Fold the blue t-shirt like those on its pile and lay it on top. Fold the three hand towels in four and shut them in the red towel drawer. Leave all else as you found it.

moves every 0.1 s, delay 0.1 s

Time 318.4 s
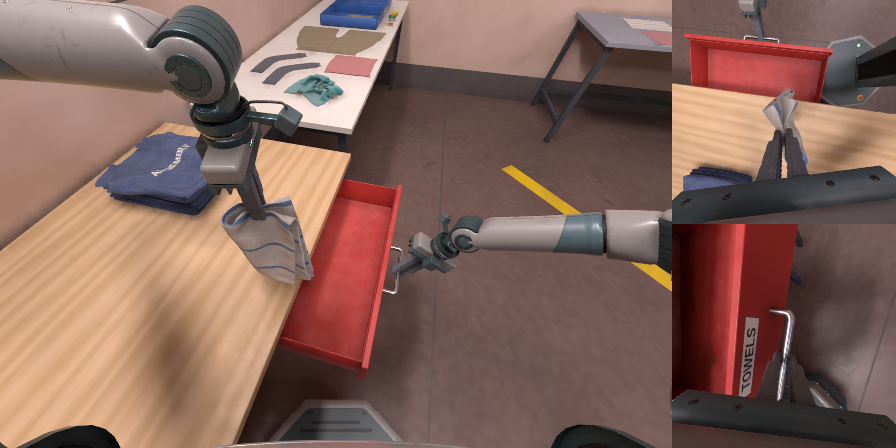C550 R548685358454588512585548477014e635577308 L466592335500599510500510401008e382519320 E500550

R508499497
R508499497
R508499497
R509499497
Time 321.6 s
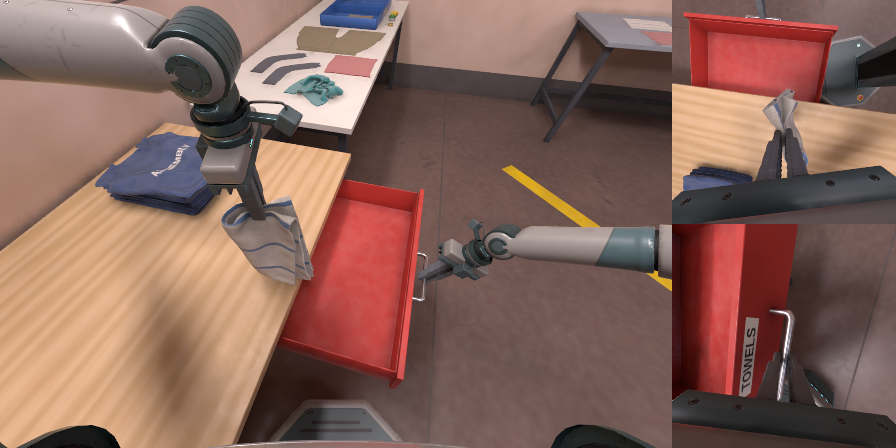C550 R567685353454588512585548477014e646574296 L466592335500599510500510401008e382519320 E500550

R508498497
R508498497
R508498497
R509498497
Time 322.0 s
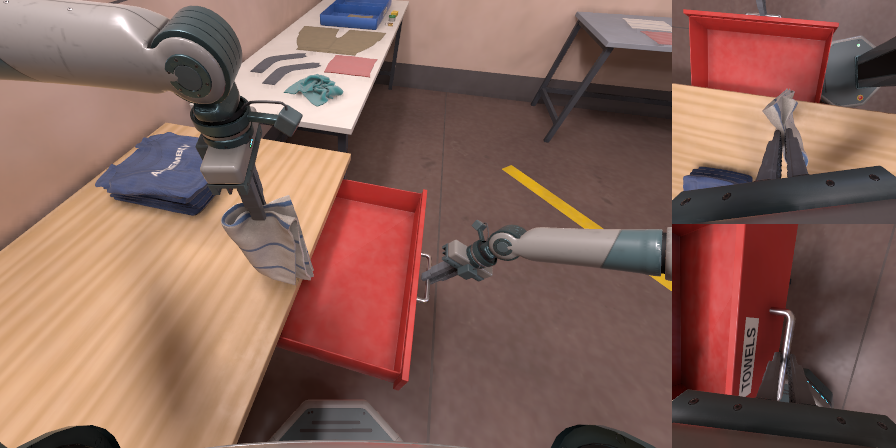C550 R569685352454588512585548477014e647574294 L466592335500599510500510401008e382519320 E500550

R509498497
R509498497
R508498497
R508498497
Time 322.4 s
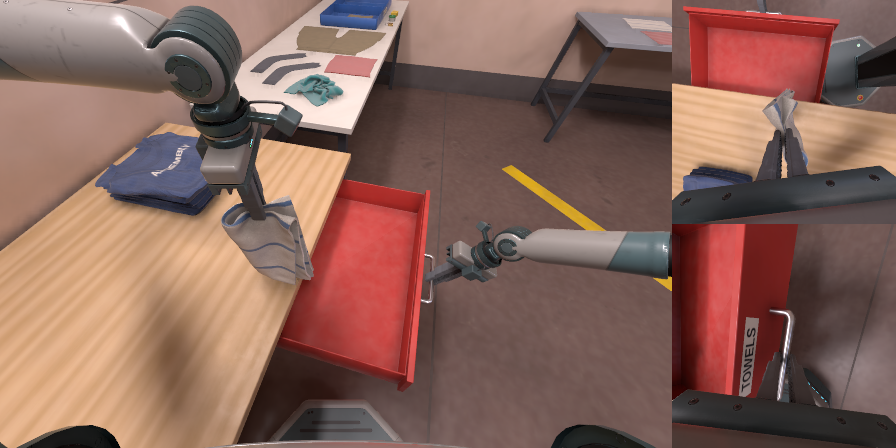C550 R572685351454588512585548477014e648574293 L466592335500599510500510401008e382519320 E500550

R508498497
R508498497
R508498497
R508498497
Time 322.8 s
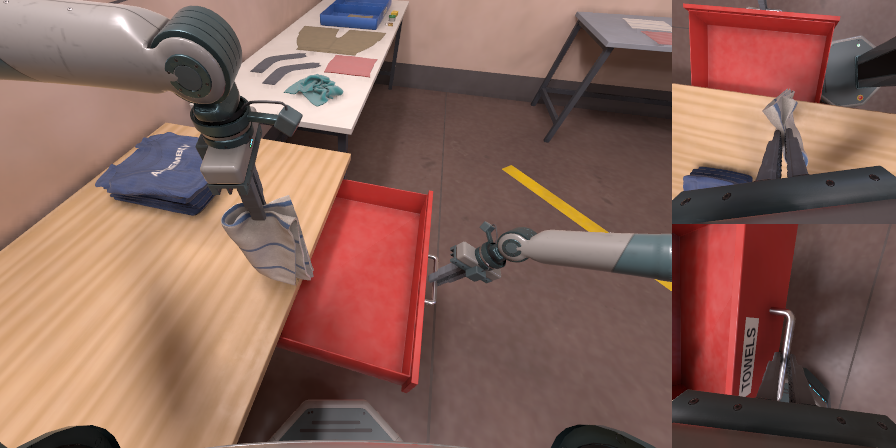C550 R574685351454588512585548477014e649574291 L466592335500599510500510401008e382519320 E500550

R508498497
R508498497
R508498497
R508498497e502497498
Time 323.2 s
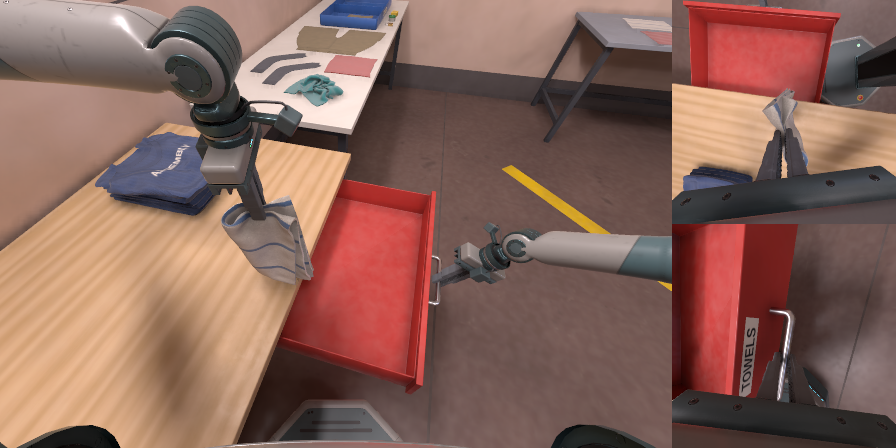C550 R577685350454588512585548477014e650573289 L466592335500599510500510401008e382519320 E500550

R507498498e501497500
R505498498
hold
hold
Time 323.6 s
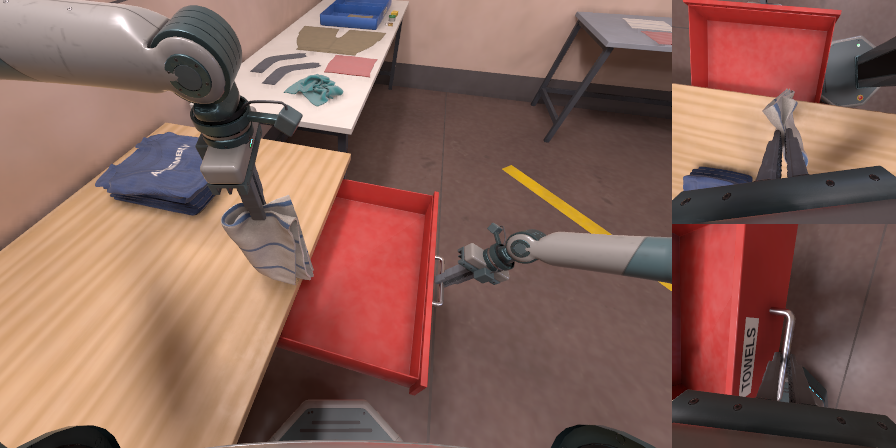C550 R579685349454588512585548477014e651573289 L465592335500599510500510401008e382519320 E500550

hold
R502498499
R504498499
R506498498
R508498498
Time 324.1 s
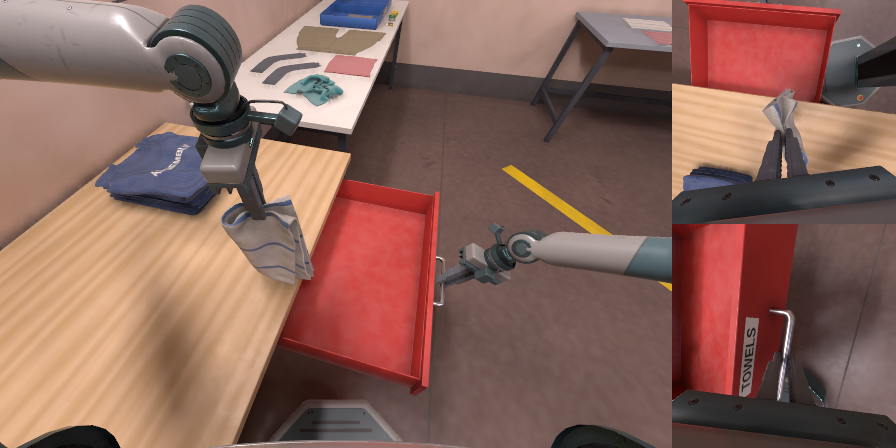C550 R579685349454588512585548477014e651572288 L466592335500599510500510401008e382519320 E500550

R508498497
R508498497
R508498497
R508498497
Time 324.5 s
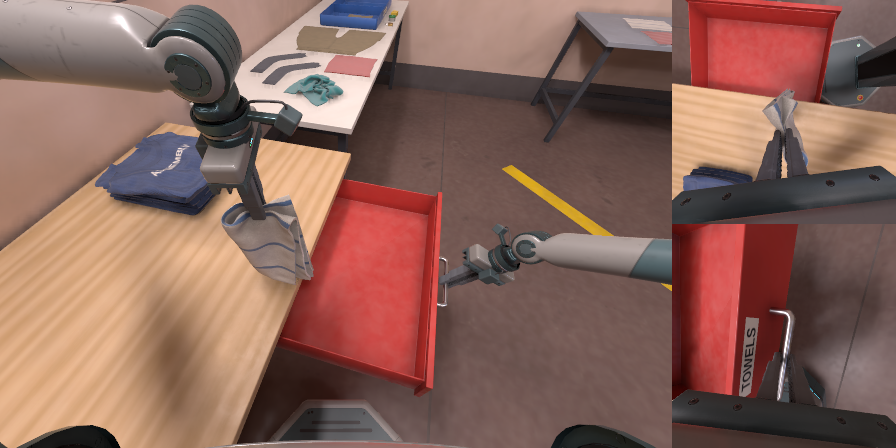C550 R582685348454588512585548477014e652572287 L465592335500599510500510401008e382519320 E500550

R508498497
R508498497
R509498497
R509498497
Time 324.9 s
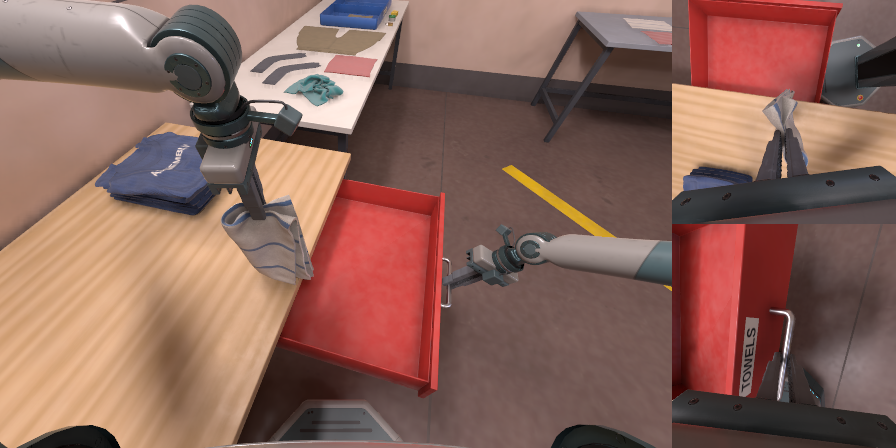C550 R584685348454588512585548477014e653572285 L465592335500599510500510401008e382519320 E500550

R509498497
R508498497
R508498498
R508498497
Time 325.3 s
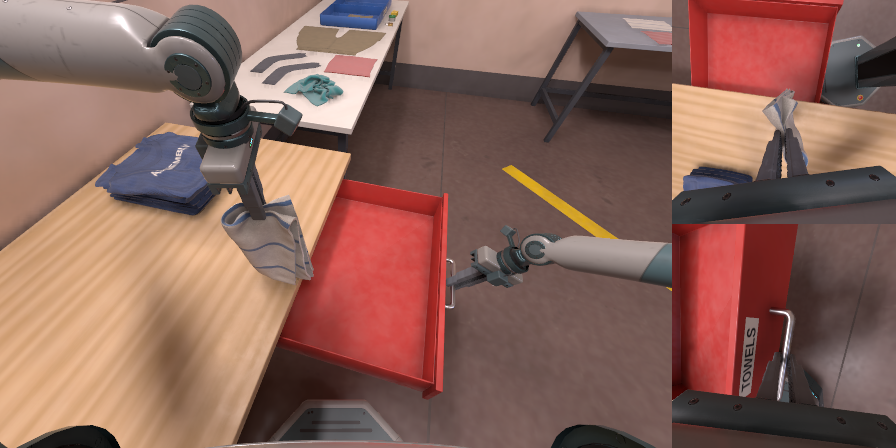C550 R586685347454588512585548477014e654572284 L465592335500599510500510401008e382519320 E500550

R508498497
R509498497
R509498497
R509498497
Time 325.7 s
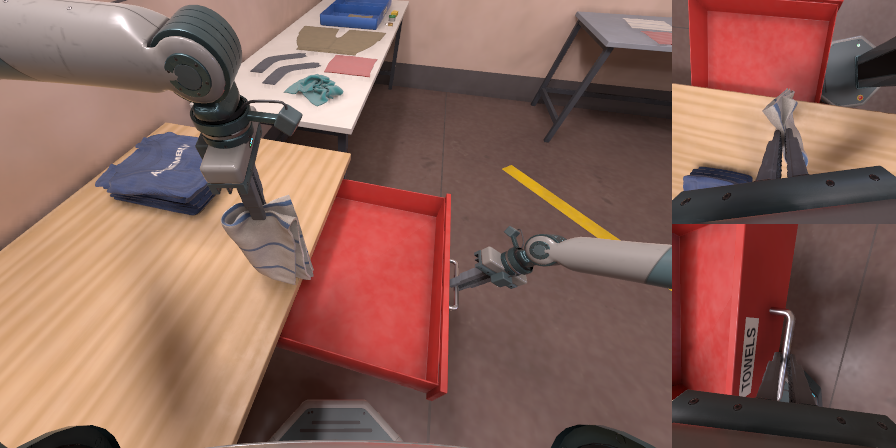C550 R589685346454588512585548477014e655572282 L465592335500599510500510401008e382519320 E500550

R508498498
R508498498
R508498498
R508498497
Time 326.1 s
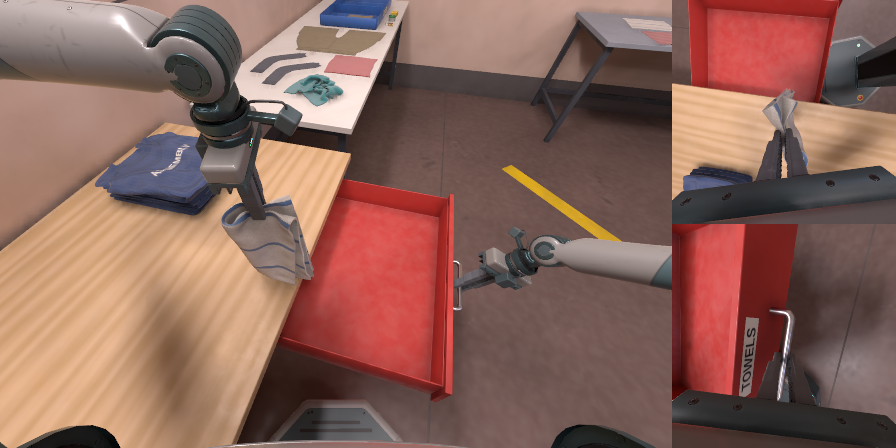C550 R591685346454588512585548477014e655572281 L465592335499599510500510401008e382519320 E500550

R510498497
R499499500
hold
R499499500
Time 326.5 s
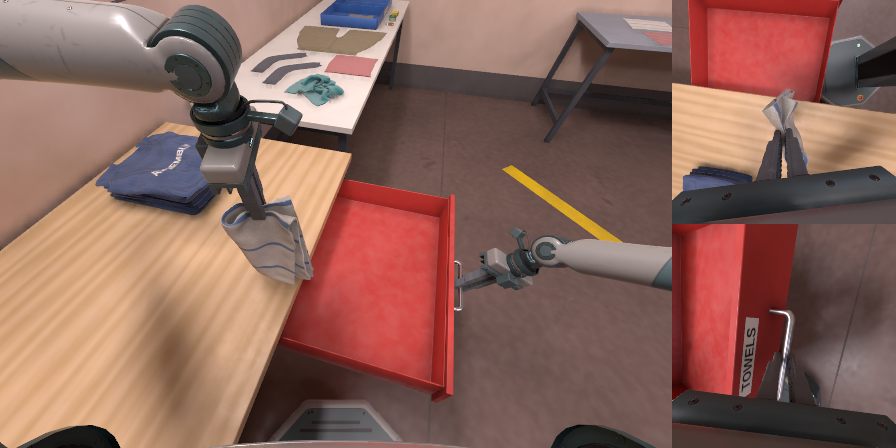C550 R592685346454588512585548477014e656572280 L466592335500599510500510401008e382519320 E500550

hold
hold
hold
hold
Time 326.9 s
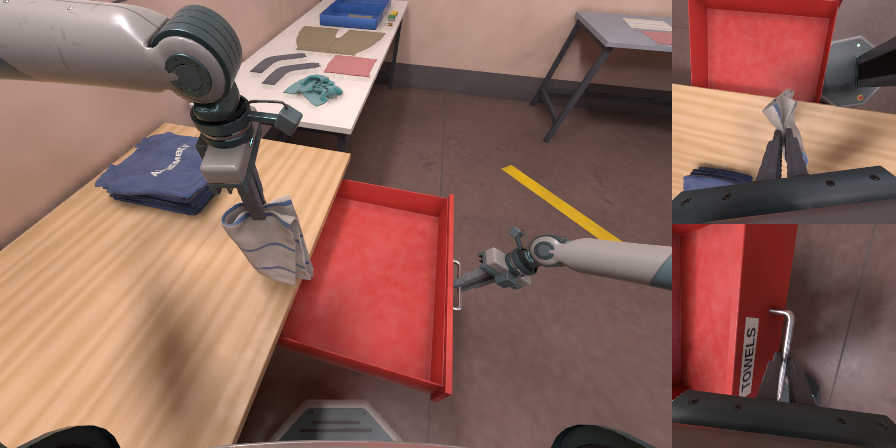C550 R591685346454588512585548477014e655572281 L465592335499599510500510401008e382519320 E500550

hold
hold
hold
hold
hold
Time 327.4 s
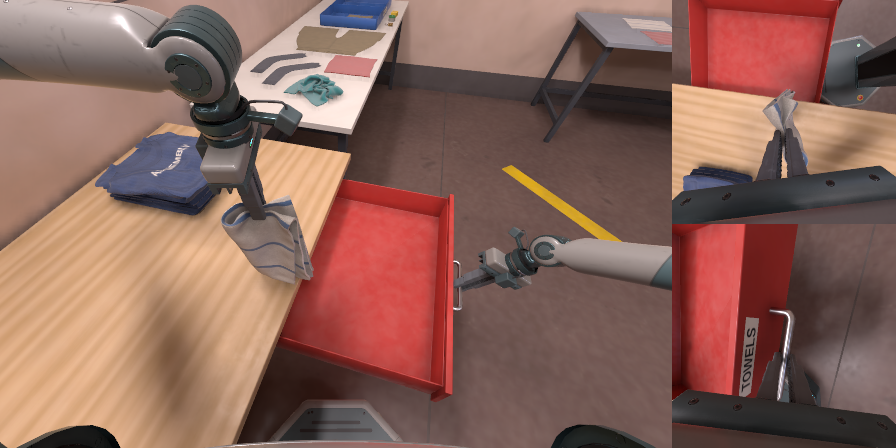C550 R591685346454588512585548477014e655572281 L465592335499599510500510401008e382519320 E500550

hold
hold
hold
R500498500500501499516 L503499497500499500500
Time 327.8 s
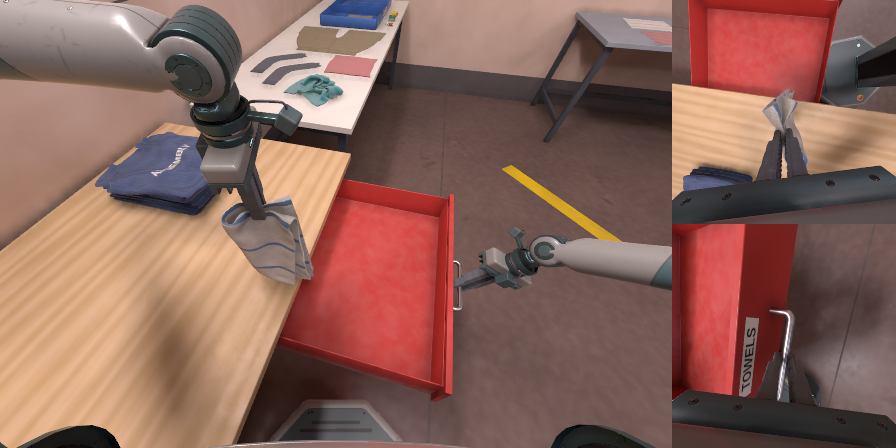C550 R591685346454588512585548477014e655572281 L465592335499599510500510401008e382519320 E500550

L507499495500497500500
L512499493500495500500
R499499499500500500500 L516499492500494500500
L520499490500492500500
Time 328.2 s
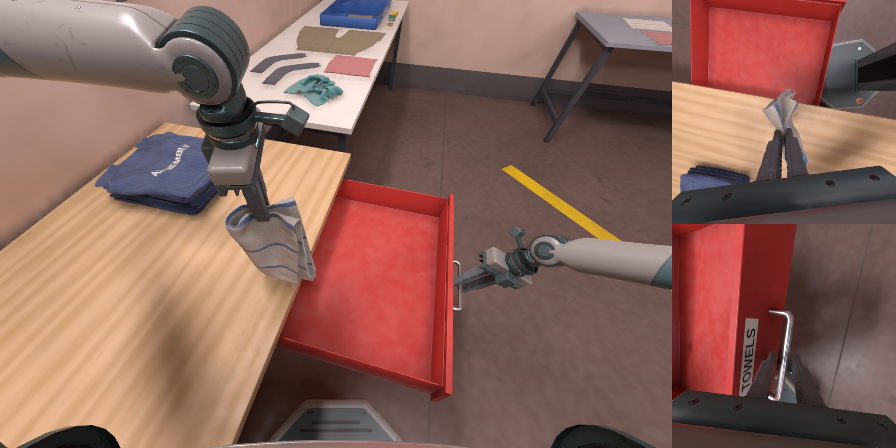C550 R591685346455588513585547476030e655571281 L468592334499600510504510401008e384518321 E500550

R499498499 L523500489499490499500
R501495499 L526500487499488499500
R502492498 L529501486499487499500
R505488498 L531501485499485499500
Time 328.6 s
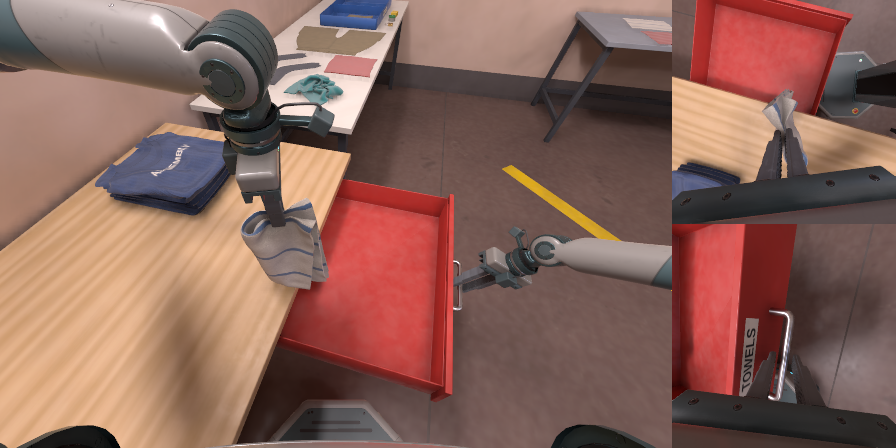C550 R591684346454588513585547476030e655571280 L476592331498600509515509402008e391516325 E500550

R506484497 L533502485499484499500
R509480497 L533502485499484499500
R510477497 L533502485499484499500e541490511
R511476496 L533502485499484499500
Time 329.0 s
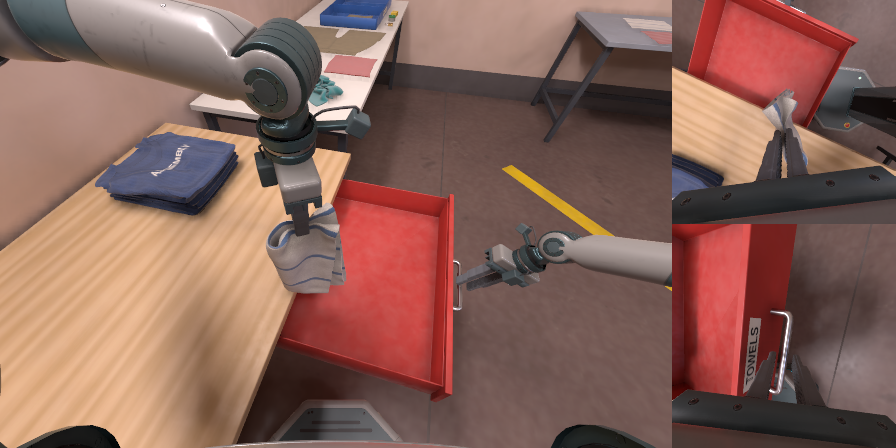C550 R594680346455588513585547476030e657569278 L486593327497600508532508405008e403514330 E500550

R511475495 L533502486499484499500
R511475494500499499500 L534503486500484499500
R512475494500497497503 L534503487500484499500
R512476494499496496500 L534504487500484499500
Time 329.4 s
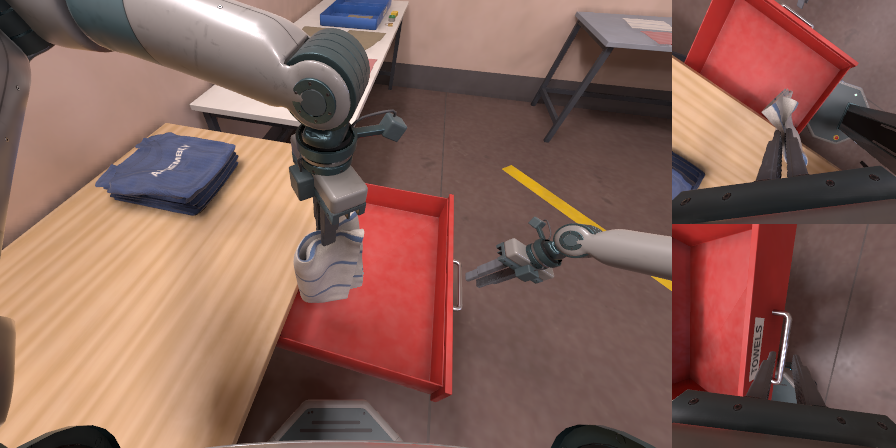C550 R597672344455588513585547477030e659565273 L497594323496600506547507412008e416511333 E500550

R513476493499496496500 L533504488499484499500
R512476492499496496500 L533505488499484499500
R512476491499496496500 L534506489500484499500
R511476490499496496500 L534507489500484499500
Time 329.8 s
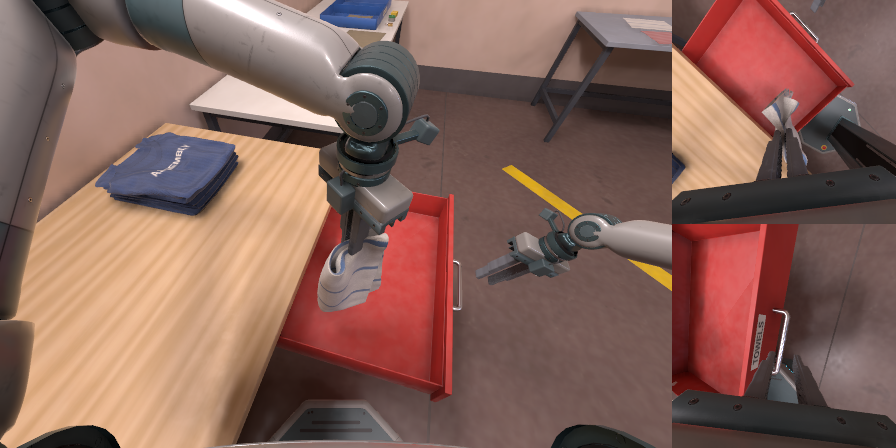C550 R602665342458590510588543480033e661562269 L508596319496600505562506422008e429510335 E500550

R511476489499496495500 L534508489500484499500
R511476489499496495500 L534509489500484499500
R511476489500496495503 L534510489500484499500e540502499
R511477488500496496500 L534511489500484499500e540502498
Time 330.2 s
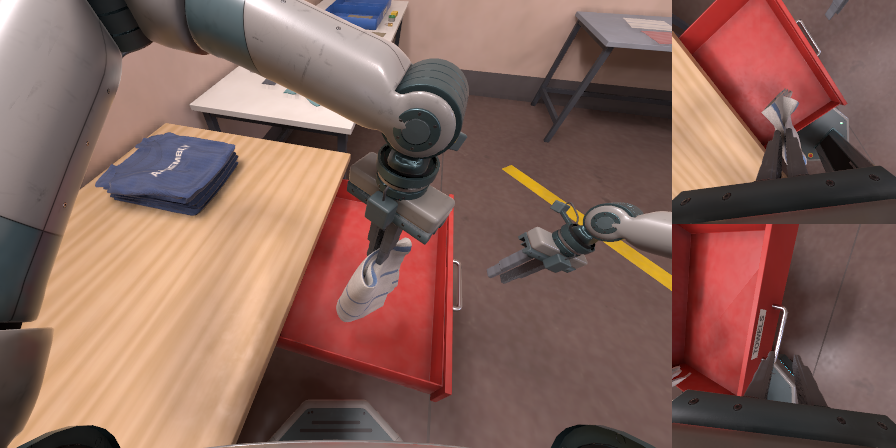C550 R605658339463592507591538484034e663559265 L519599316495600504574506434008e442510336 E500550

R511477487499496496500 L533511489500484499500
R511478485499496496500 L533512489500484499500
R511478485499496496500 L532513490500484499500
R511478484499496496500 L531514490500484499500
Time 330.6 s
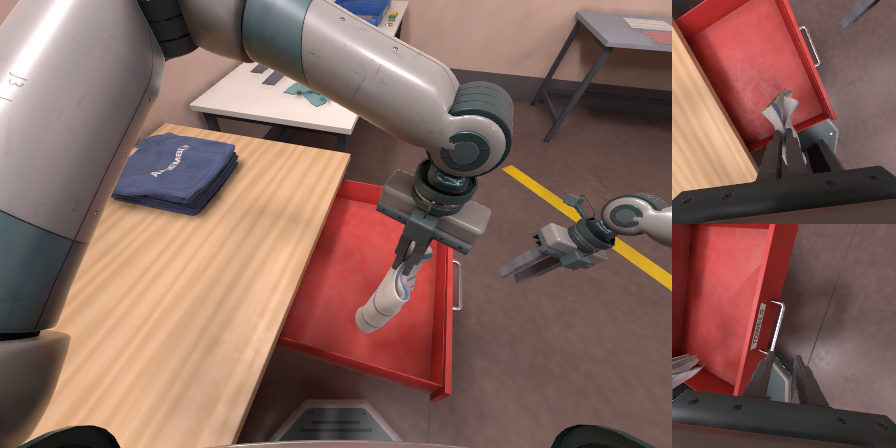C550 R609651335467594506593534487036e664556260 L531603313495600503585506447008e455510335 E500550

R511478484499496496500 L530515491500485499500
R511478483499496495500 L529517490500487498500
R511478482499496495503 L529520491500490498500
R511478481499496495500 L528523491500492498500
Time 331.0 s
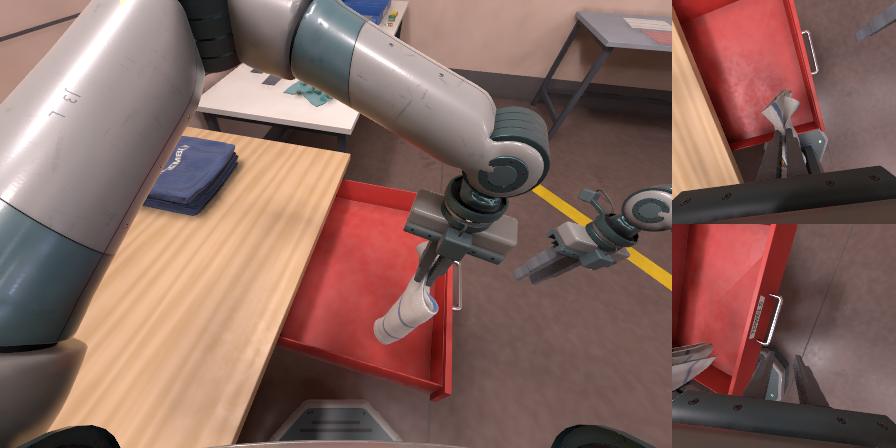C550 R613644330471596503595529491038e665554254 L540608310495600502592505461008e465514334 E500550

R511478481499496496500 L526526492500493499500
R510480481499496496500 L524527492500494499500e529517495
R510481481499496496500 L521526493500494499500
R509482482500496496500 L518524493500495499500
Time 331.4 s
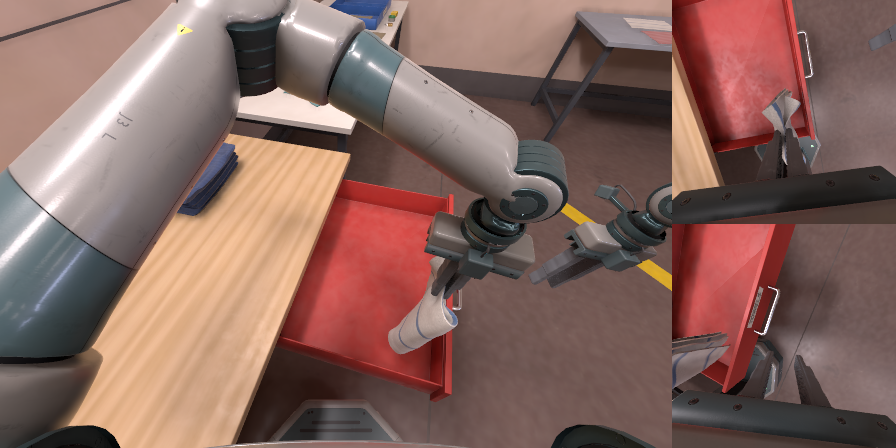C550 R617638325476597502597525495039e666552248 L549617308496600501595504468008e475519333 E500550

R508483483500496497500 L516521494500496498500
R506486486499497497500 L512518495501496498500
R504489489499498498500 L510515496
R502493492
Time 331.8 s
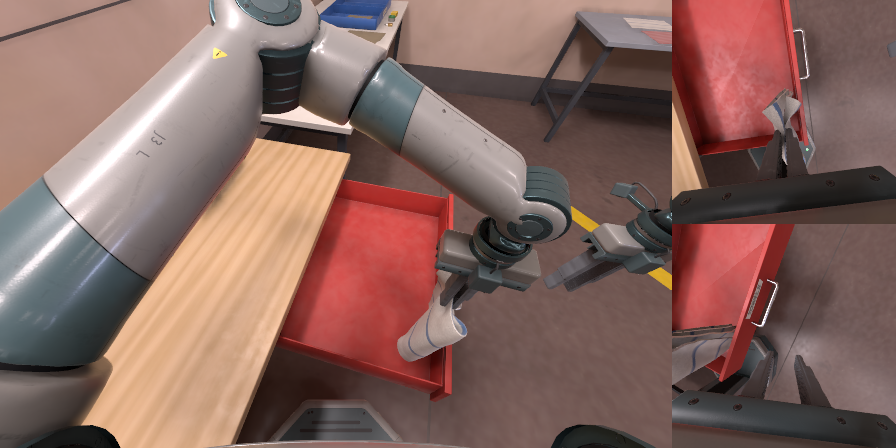C550 R620633320479598501598521499039e667551243 L554624306497600501596504472008e481524332 E500550

hold
L500501499500499500500
R499499499
hold
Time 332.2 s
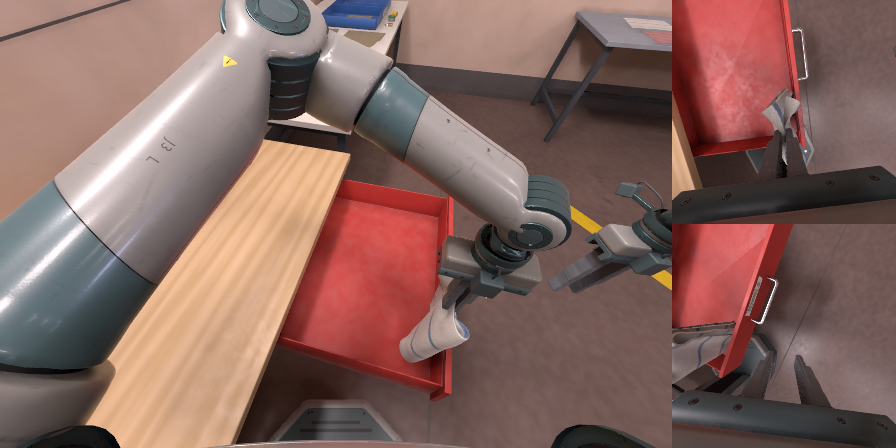C550 R620632318480598500598520499039e667551241 L555626306497600501596503473008e483525331 E500550

hold
hold
hold
R498499499
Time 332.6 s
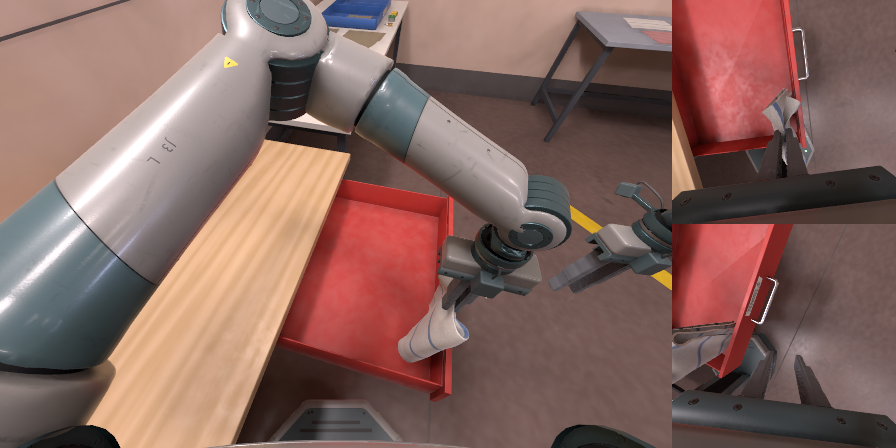C550 R620632318480598500598520499039e667551241 L555626306497600501596503473008e483526331 E500550

hold
hold
hold
R498498499
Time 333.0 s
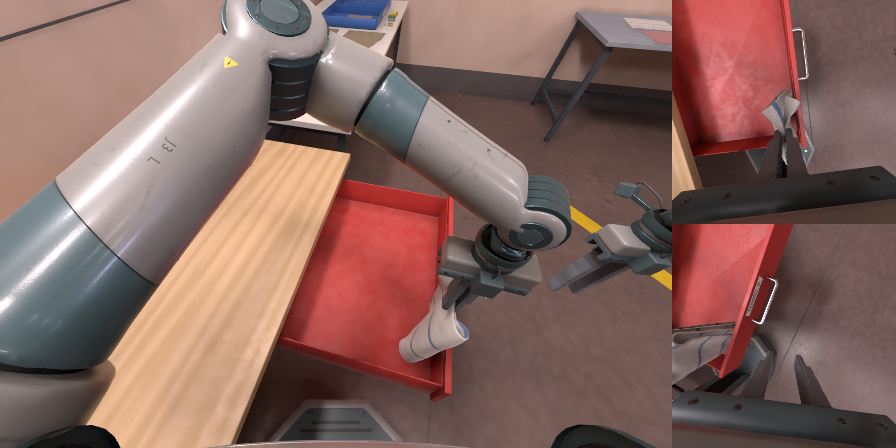C550 R620632319480598500598520499039e667551241 L555626306497600501596503473008e483526331 E500550

hold
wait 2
R499499499 L499504499
L498510499500498499500
L495517499
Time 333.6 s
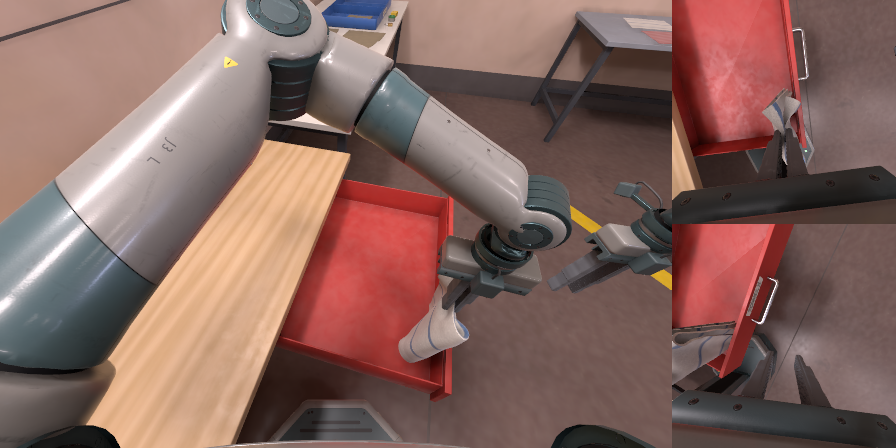C550 R620632318480598500598520499039e667551242 L555626306497600501596503473008e483526331 E500550

L492521500500498498500
L486522501499499497500
L480521503499499496500
L472518505499499495500
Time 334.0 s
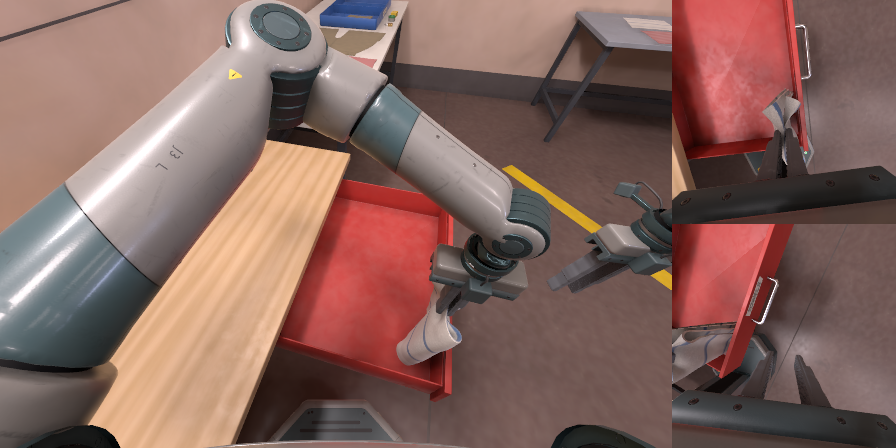C550 R620632319480598500598520499039e666551242 L554632306498600501597502474008e482529333 E500550

L466516507499499494500e464506514
L463514509498499494500
L463514509498500495500
L464515508498500495500
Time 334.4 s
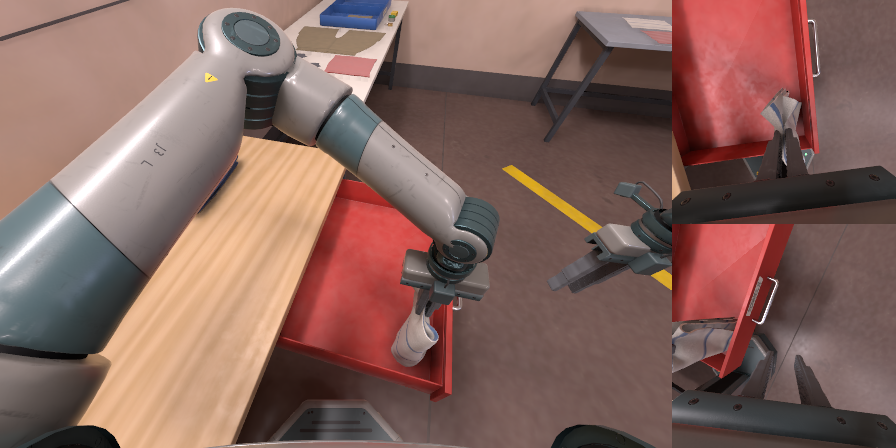C550 R620631318480598500598520499039e667551241 L544638309504600500597496474008e471531337 E500550

L465516508498500495500
L466517508498499495500
L466518508499499495500
L467519507499500495500e461514507
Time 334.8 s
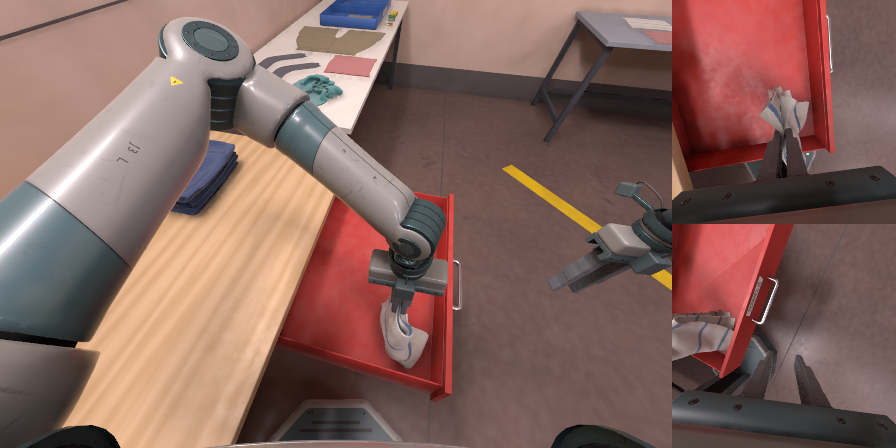C550 R620631318480598500598520499039e667551241 L533643312509600497596491474008e458535341 E500550

L467520507499500496500e464514505
L469520507e467514504
L469522507e471514503
L470523507
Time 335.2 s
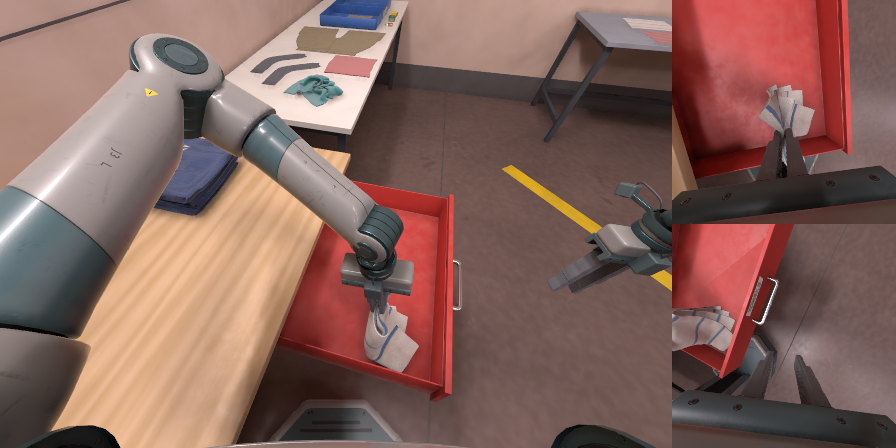C550 R620632318480598500598520499039e667551241 L523650314513599496596487475008e446539343 E500550

L470525507
L471525506
L472526506
L473527506
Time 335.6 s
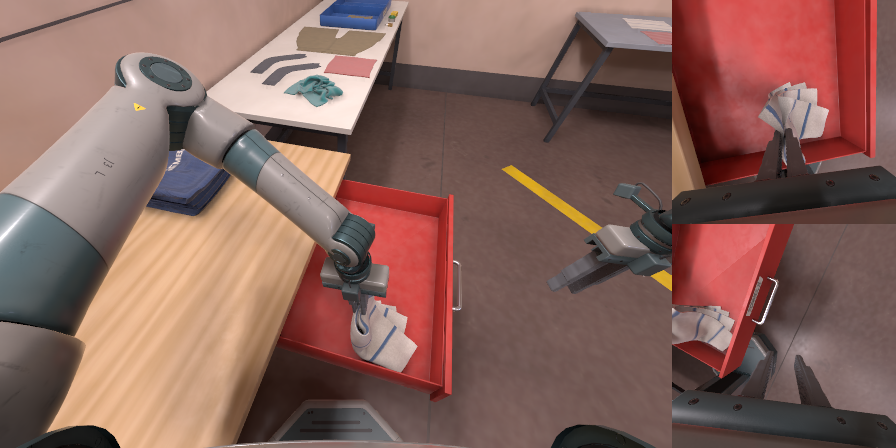C550 R620632318480598500598520499039e667551241 L514659317513599496596486475008e438545343 E500550

L475528506501500501500
L475529505e482526498
L477529505501500502500e481531497
L477530505501500503500e482534496
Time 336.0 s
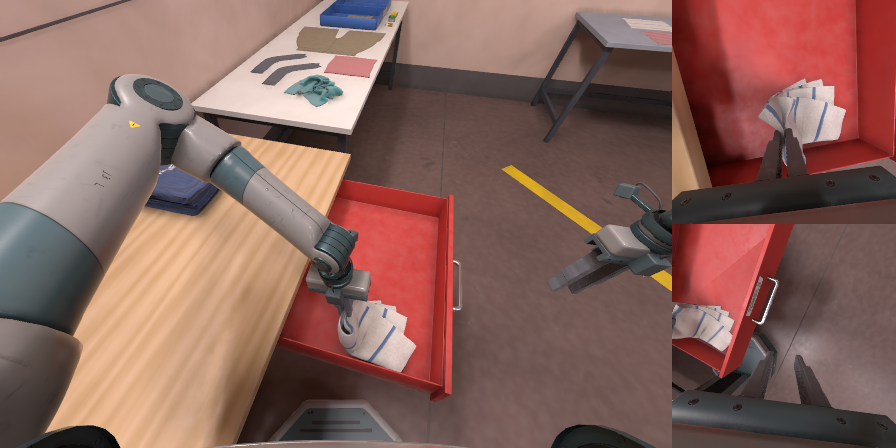C550 R620632318480598500598520499039e667551241 L506668319512599497596487474008e431552343 E500550

L478530505501500503500e481535495
L481528504501500503500e484535494
L483526504501499503500e488532494
L488521503501500503500
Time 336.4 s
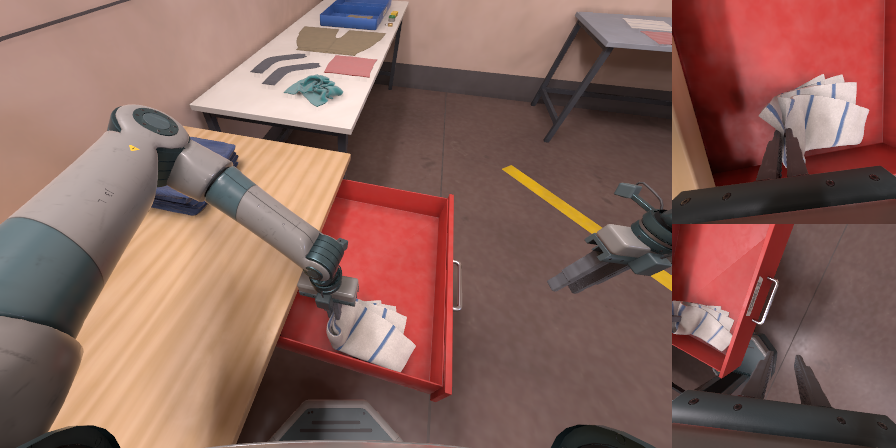C550 R620632318480598500598520499039e667551241 L499677321509600497596491474008e425562342 E500550

L490517502502500503500
L494510501
hold
L498501499
